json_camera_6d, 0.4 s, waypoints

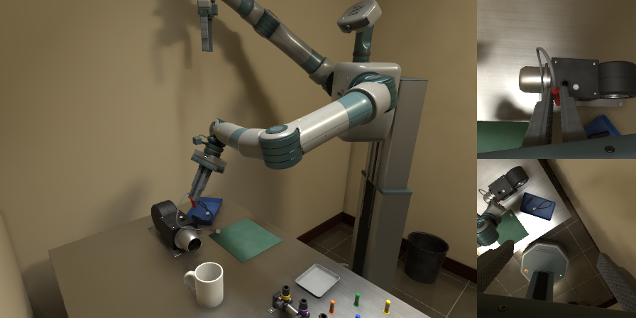R -125 -449 1167, 1 94 34, 3 -34 94, 128. L -161 136 1040, -38 92 3, -75 -33 58, 11. Camera 658, -1 -94 -33
{"right": {"position": [-0.125, -0.449, 1.167], "rotation": [-0.999, -0.001, 0.033, 0.031, -0.336, 0.941], "gripper": 0.128}, "left": {"position": [-0.161, 0.136, 1.040], "rotation": [-0.544, -0.200, -0.815, -0.746, -0.329, 0.579], "gripper": 0.011}}

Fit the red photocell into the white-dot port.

{"right": {"position": [-0.124, -0.449, 1.167], "rotation": [-0.999, -0.002, 0.032, 0.031, -0.335, 0.942], "gripper": 0.128}, "left": {"position": [-0.196, 0.151, 1.045], "rotation": [-0.554, -0.473, -0.685, -0.647, -0.272, 0.712], "gripper": 0.000}}
